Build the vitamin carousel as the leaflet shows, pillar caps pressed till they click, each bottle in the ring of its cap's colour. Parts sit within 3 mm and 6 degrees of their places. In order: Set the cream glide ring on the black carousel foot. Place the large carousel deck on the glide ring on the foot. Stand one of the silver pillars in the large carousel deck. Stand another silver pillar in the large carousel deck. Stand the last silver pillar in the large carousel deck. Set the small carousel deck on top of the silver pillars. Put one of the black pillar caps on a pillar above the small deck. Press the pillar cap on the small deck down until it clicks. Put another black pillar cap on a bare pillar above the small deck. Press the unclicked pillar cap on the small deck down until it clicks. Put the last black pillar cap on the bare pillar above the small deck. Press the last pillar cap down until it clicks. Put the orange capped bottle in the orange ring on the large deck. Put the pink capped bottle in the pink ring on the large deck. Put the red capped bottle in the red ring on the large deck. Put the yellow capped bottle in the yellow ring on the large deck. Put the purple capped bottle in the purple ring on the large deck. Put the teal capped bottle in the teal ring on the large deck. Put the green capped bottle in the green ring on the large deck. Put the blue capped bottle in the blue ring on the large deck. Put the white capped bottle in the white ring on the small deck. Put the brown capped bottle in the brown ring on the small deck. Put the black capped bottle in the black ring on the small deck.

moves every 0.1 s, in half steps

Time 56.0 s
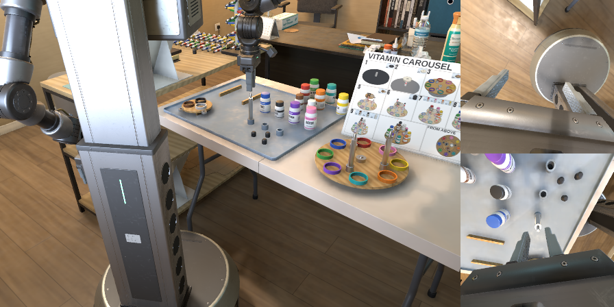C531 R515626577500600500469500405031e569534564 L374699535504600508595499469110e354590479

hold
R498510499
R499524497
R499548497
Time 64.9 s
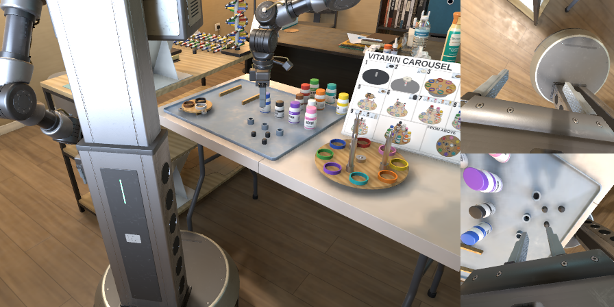C531 R522633559500600500490500401036e580539545 L374699536504600508595499470110e354590478

R404520579500492500500
R404520579500492500500e408528612
R405520581500492500500e405522602
R407522582500490500500e405518590
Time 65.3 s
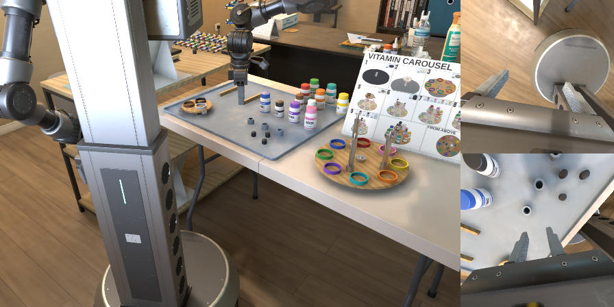C531 R506636572500600500494500400036e563545567 L374699535504600508595499470110e354590478

R409522583500490500500
R410522585500490500500
R414522586500492500500
R414524588500492500500
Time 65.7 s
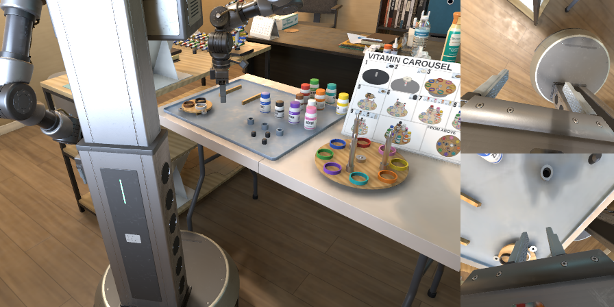C531 R487641590500600499501499400036e545548580 L374699536504600508595499470110e354590478

R414524588502492501500
R416524589502492501500
R421524584502492501500
R428522576500492500500
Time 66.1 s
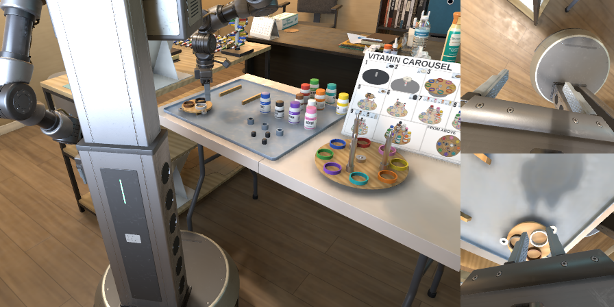C531 R473645604500600499506499400036e526551588 L374699536504600508595498470110e354590478

R447518557
R466512535502496501500
R486508517
hold
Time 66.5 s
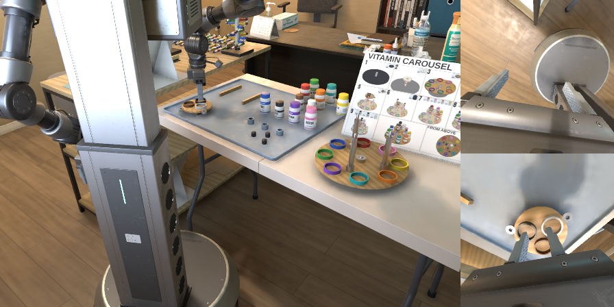C531 R465648613500600500509500400036e515552590 L374699536504600508595498470110e354590478

hold
hold
hold
R499506497
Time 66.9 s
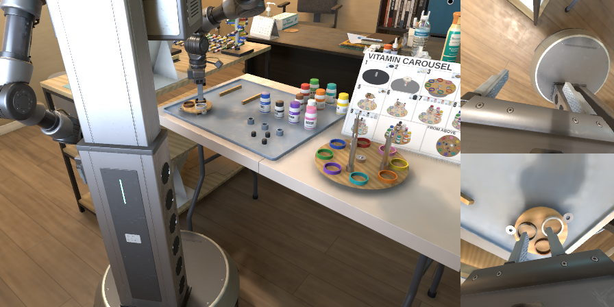C531 R465648613500600500509500400036e515552590 L374699536504600508595498470110e354590479

R499512496
R498522493
R498528493
R497526495e490510497
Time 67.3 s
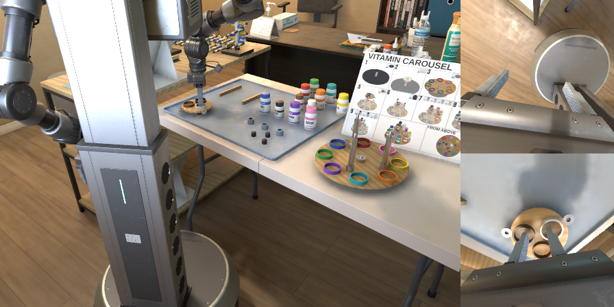C531 R465653611500600500509500400036e514554589 L374699536504600508595498470110e354590478

R501520498
hold
hold
R500500500
R500500500500500500478
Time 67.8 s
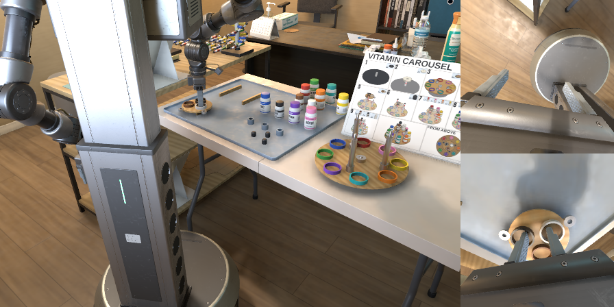C531 R465654611500600500509500400036e513555589 L374699536504600508595498470110e354590479

hold
hold
hold
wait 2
R506496495500500500490
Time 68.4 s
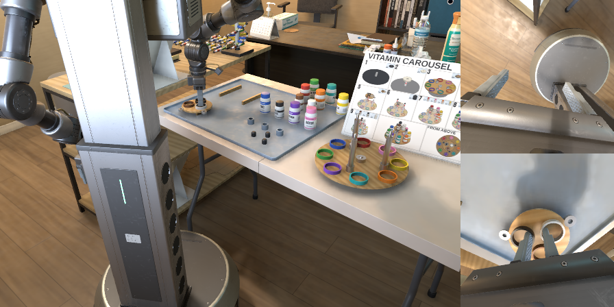C531 R465654611500600500509500400022e513555589 L374699536504600508595498470110e354590479

R512492487
R532484470500498500500
R552478449500496500500
R573474433500494500500
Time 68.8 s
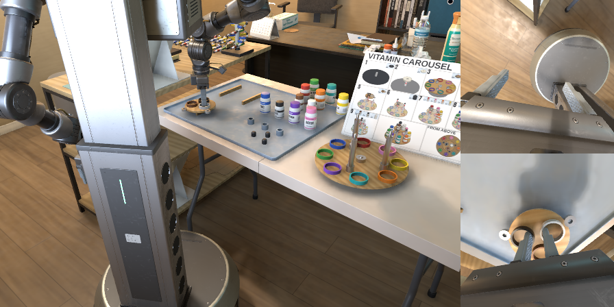C531 R470652606500600500510500401022e521554588 L374699536504600507595498470110e354590479

R583472421500494500500
R591472417498492499500
R589472417498492499500e601476460
R591472416498492499500
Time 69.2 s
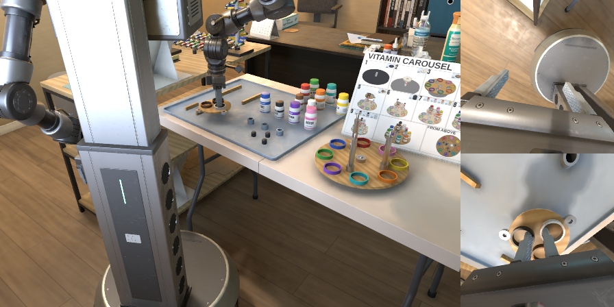C531 R487647591500600500515500401022e541551581 L374699536504600508595498469110e354590479

R589470417498494499500
R589472417498494499500
R591470416500492500500
R591472416500492500500
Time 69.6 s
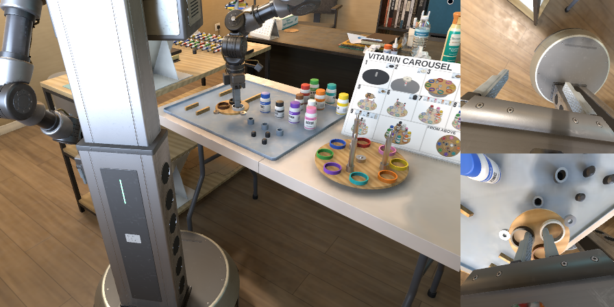C531 R504641576500600500519500402022e559546570 L374699536504600508595498470110e354590479

R591472416500492500500
R588472419497494501500e587462404
R590472419497494501500e584458392
R593470418500494500500e581454376
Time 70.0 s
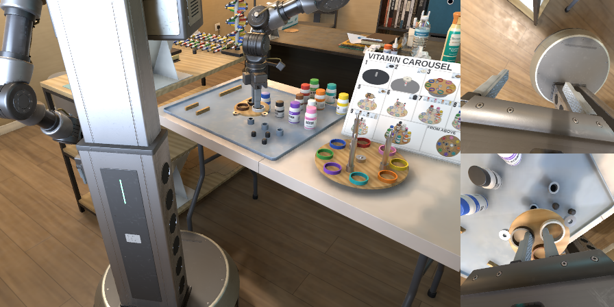C531 R521636560500600500524500403022e576540551 L374699536504600508595498470110e354590479

R591472417500492500500e574454364
R591470417500492500500e562448356
R591472417500492500500e552440349
R592470420500494500500e537438342
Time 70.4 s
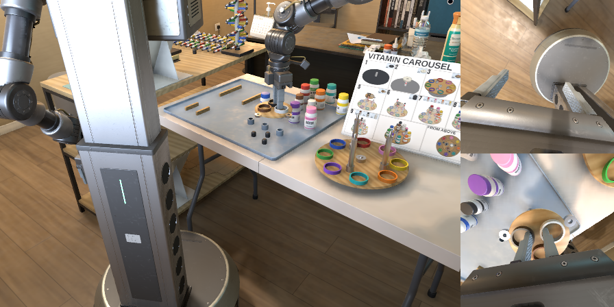C531 R539631545500600500529500404022e589530524 L374699536504600508595498470110e354590478

R592470420500494500500
R592470420500494500500
R592472420500492500500
R594472422500492500500
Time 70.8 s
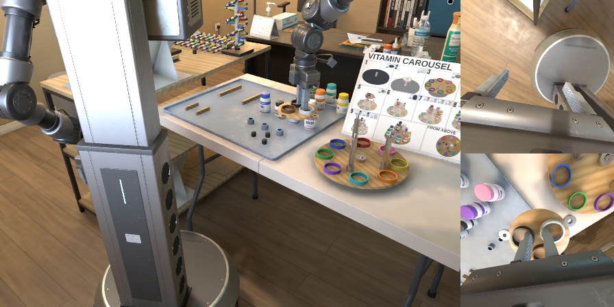C531 R555626531500600500532500405022e592518494 L374699535504600508595498470110e354590478

R594470422500492500500
R594470421501494498500
R595470419499494497500e462452394
R594472421500492500500e460464408
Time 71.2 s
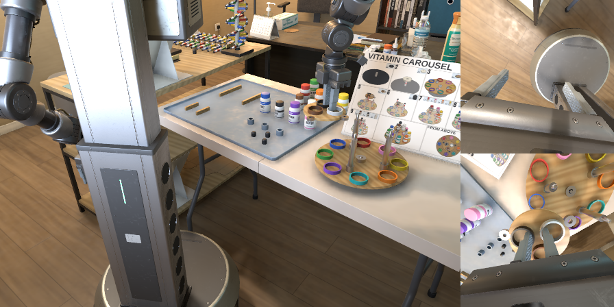C531 R575620515500600500537500407022e586507471 L374699535504600508595498470110e354590478

R594476422500492500500
R591484424500492500500
R585492428499494497500
R569504442498494499500
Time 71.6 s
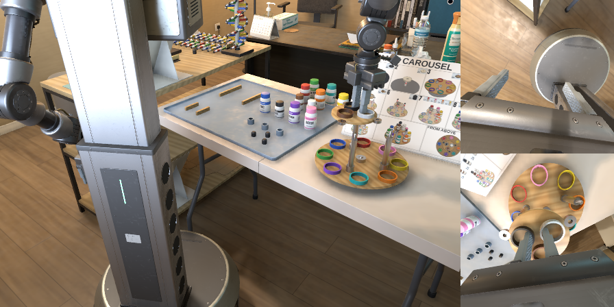C531 R592616500500600500542500409022e580501460 L374699535504600508595498470110e354590478

R542518465
R519520485
hold
R500502500
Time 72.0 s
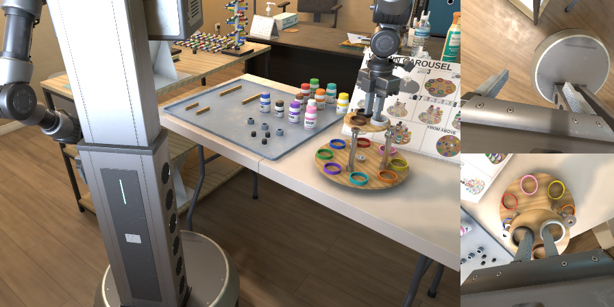C531 R598619496500600500543500410022e580502460 L374699535504600508595499470110e354590478

hold
hold
hold
R501504503
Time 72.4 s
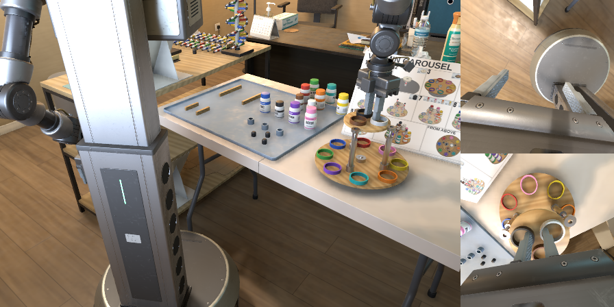C531 R598619495500600500543500410022e580502460 L374699535504600508595498469110e354590478

R503506505502500501500
R503510505e501512498
R501510504e501514498
R499512502e503510503
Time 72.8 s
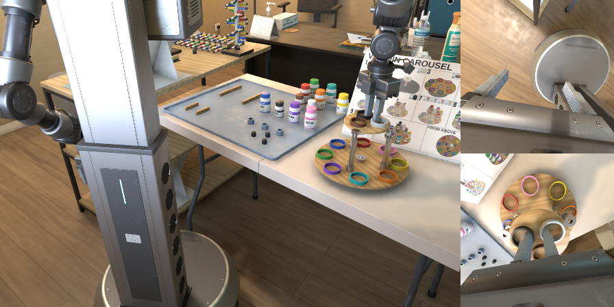C531 R598621496500600500543501410022e581504461 L374699535504600508595498469110e354590479

R500512500
R500512500
R500512500
R498512499
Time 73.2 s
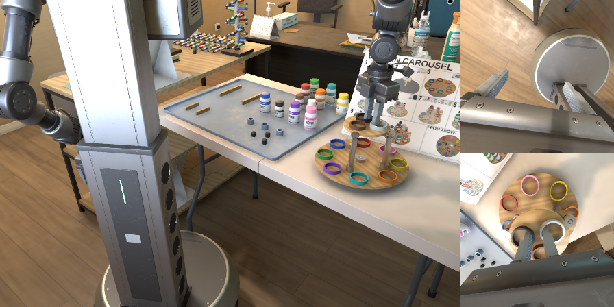C531 R599624496500600500543500410022e582505462 L374699536504600508595499469110e354590479

R498512499
R499510502500500500511
R500508500
hold
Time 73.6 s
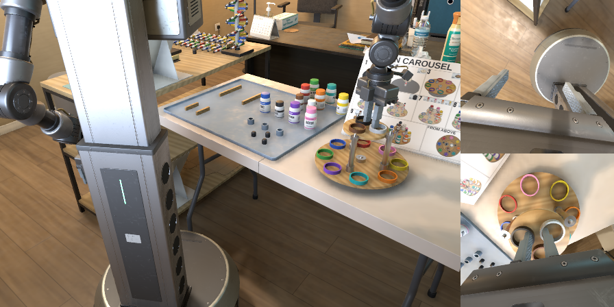C531 R598626496500600500543500410022e582506463 L374699535504600508595499470110e354590479

hold
hold
hold
R497486501
R492472504
